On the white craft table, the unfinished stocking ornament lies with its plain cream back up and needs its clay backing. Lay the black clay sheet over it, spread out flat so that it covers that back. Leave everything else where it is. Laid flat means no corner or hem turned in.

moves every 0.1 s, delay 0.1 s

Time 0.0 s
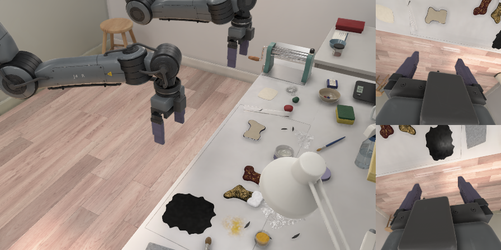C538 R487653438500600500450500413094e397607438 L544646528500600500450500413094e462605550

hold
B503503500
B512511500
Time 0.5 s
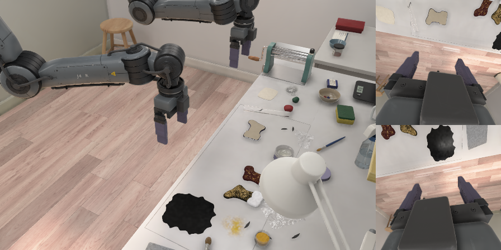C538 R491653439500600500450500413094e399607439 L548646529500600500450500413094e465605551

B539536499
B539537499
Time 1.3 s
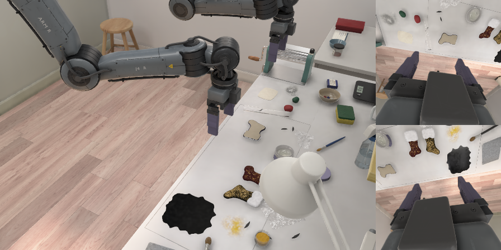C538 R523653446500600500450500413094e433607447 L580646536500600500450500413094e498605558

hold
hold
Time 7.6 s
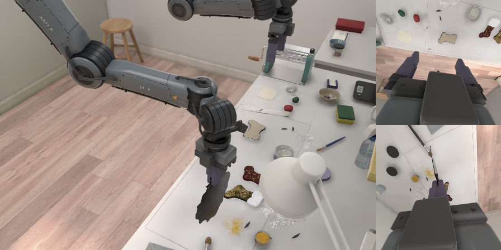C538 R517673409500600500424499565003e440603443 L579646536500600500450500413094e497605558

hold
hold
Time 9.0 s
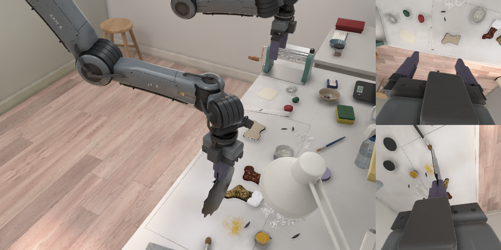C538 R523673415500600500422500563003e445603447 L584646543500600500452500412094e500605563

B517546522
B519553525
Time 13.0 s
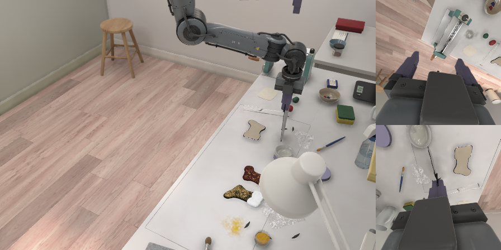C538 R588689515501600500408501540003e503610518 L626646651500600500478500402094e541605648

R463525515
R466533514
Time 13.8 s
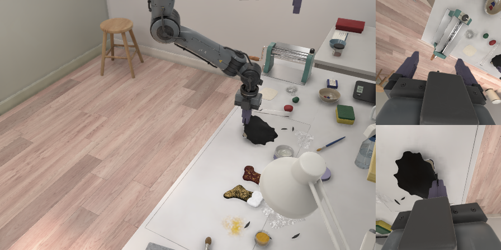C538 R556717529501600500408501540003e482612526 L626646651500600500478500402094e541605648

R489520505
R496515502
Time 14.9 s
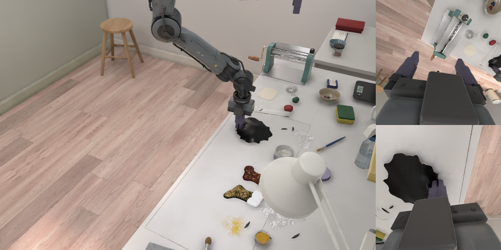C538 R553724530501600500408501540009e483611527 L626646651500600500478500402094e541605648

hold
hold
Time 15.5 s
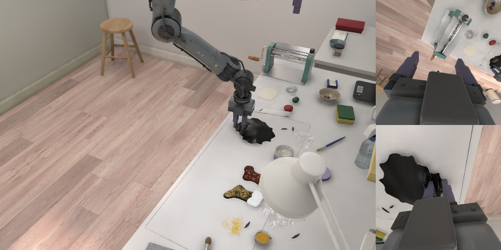C538 R552724531501600500408501540023e482611527 L626646651500600500478500402094e541605648

R491466504500500500540
R486456508500500500540e464497493
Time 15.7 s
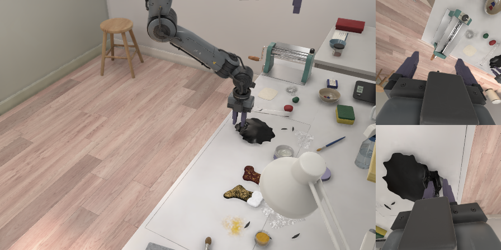C538 R552719531501600500408501540023e478611528 L627646651500600500478500402094e541605648

R482454511500500500540
R481458513500500500540
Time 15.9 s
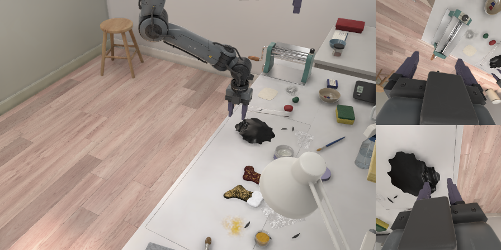C538 R549709533501600500408501540050e470611527 L626646651500600500478500402094e541605648

R487473510500500500529
R495491504
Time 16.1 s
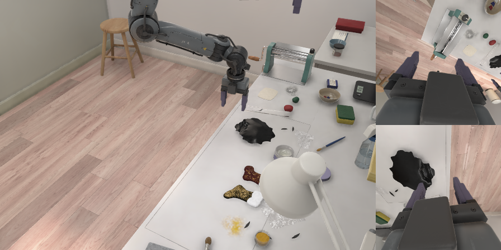C538 R544699535501600500408501540079e463610524 L626646651500600500478500402094e541605648

hold
hold
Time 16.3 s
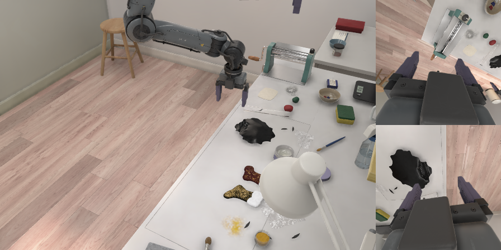C538 R543697536501600500408501540093e461609523 L626646651500600500478500402094e541605648

hold
hold
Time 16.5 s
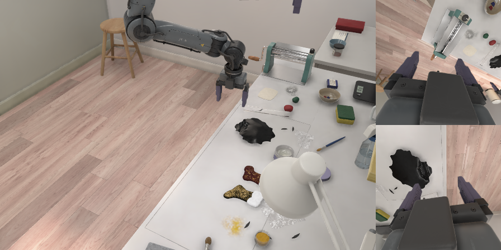C538 R543697536501600500408501540093e461609523 L626646651500600500478500402094e541605648

hold
hold
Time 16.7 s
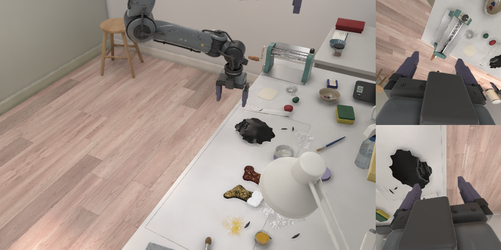C538 R543697536501600500408501540093e461609523 L626646651500600500478500402094e541605648

hold
hold
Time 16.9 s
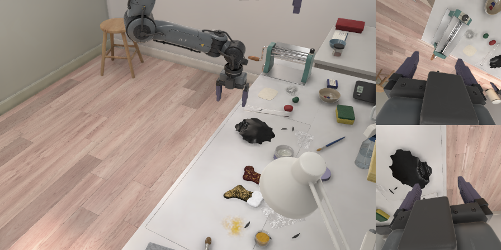C538 R543697536501600500408501540093e461609523 L626646651500600500478500402094e541605648

hold
hold
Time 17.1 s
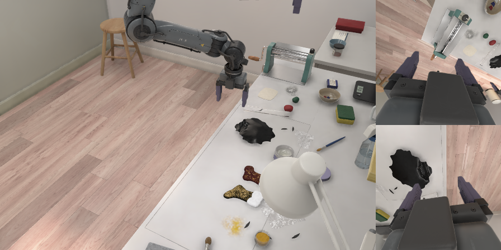C538 R543697536501600500408501540093e461609523 L626646651500600500478500402094e541605648

done
